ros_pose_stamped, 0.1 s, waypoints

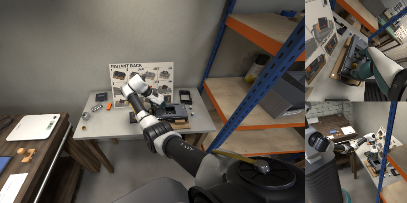R 531 -295 939, 0 0 -100, -50 -87 0, 30, tips 14 23 125, 24 68 125, 7 69 125, -10 40 66, -22 39 59. Base. Head -26 46. Camera 67 -39 1537, 63 -30 -72, -44 -90 0
pose: {position: {x: 0.5309, y: -0.2954, z: 0.9391}, orientation: {x: 0.966, y: -0.259, z: -0.001, w: 0.002}}
gripper: {position: 0.0301}
thumb: {thumb_x: 0.0139, thumb_y: 0.0234, thumb_z: 0.1247}
index: {index_x: 0.0239, index_y: 0.0684, index_z: 0.1253}
middle: {middle_x: 0.0065, middle_y: 0.0686, middle_z: 0.1252}
ring: {ring_x: -0.0101, ring_y: 0.0400, ring_z: 0.0659}
little: {little_x: -0.0216, little_y: 0.0392, little_z: 0.0589}
base: {forward: 0.0000, left: 0.0000, turn_left: 0.000}
head: {pan: -0.450, tilt: 0.798}

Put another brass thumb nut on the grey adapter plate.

pose: {position: {x: 0.5309, y: -0.2939, z: 0.9543}, orientation: {x: 0.984, y: -0.176, z: 0.002, w: 0.001}}
gripper: {position: 0.0284}
thumb: {thumb_x: 0.0142, thumb_y: 0.0247, thumb_z: 0.1248}
index: {index_x: 0.0239, index_y: 0.0685, index_z: 0.1252}
middle: {middle_x: 0.0066, middle_y: 0.0684, middle_z: 0.1251}
little: {little_x: -0.0206, little_y: 0.0392, little_z: 0.0599}
base: {forward: 0.0002, left: -0.0002, turn_left: 0.000}
head: {pan: -0.444, tilt: 0.798}
